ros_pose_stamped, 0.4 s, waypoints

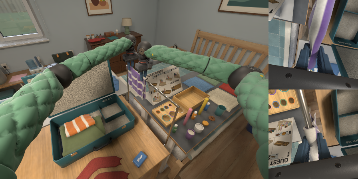R 857 -144 1172, 0 0 -100, -46 89 0, 17. L 1007 -66 1172, 1 0 -100, -45 89 0, 18. Base. Head -5 38. Camera 178 -25 1635, 77 -6 -64, -9 -100 -1
right_pose: {position: {x: 0.8567, y: -0.1436, z: 1.1719}, orientation: {x: -0.237, y: 0.972, z: 0.001, w: 0.000}}
right_gripper: {position: 0.0174}
left_pose: {position: {x: 1.0065, y: -0.0661, z: 1.1723}, orientation: {x: -0.232, y: 0.973, z: -0.001, w: 0.004}}
left_gripper: {position: 0.0175}
base: {forward: 0.0000, left: 0.0000, turn_left: 0.000}
head: {pan: -0.087, tilt: 0.663}

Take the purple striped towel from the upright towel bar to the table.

right_pose: {position: {x: 0.8567, y: -0.1436, z: 1.1799}, orientation: {x: -0.231, y: 0.973, z: 0.002, w: 0.001}}
right_gripper: {position: 0.0149}
left_pose: {position: {x: 1.0065, y: -0.0661, z: 1.1803}, orientation: {x: -0.231, y: 0.973, z: 0.002, w: 0.000}}
left_gripper: {position: 0.0149}
base: {forward: -0.0003, left: -0.0001, turn_left: -0.001}
head: {pan: -0.084, tilt: 0.671}
